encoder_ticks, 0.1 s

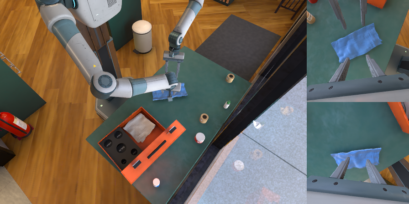R joints 66 17 -97 78 -92 63 -63, 567 16 92, -19 28 -94, -85 -53 1, 61. L joints 71 41 -115 115 47 -47 32, 498 137 91, 18 -28 -94, -86 -51 -1, 61. Torso joints 928. Base. Camera 920 -534 1103, -33 37 -87, 76 65 -1
2804,2240,940,2938,1004,2761,1330,61,2854,2518,743,3352,2578,1510,2408,61,928,0,0,2048

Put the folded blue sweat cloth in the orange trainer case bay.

2800,2195,953,2840,1058,2805,1139,61,2784,2520,801,3390,2472,1434,2585,60,928,0,0,2048
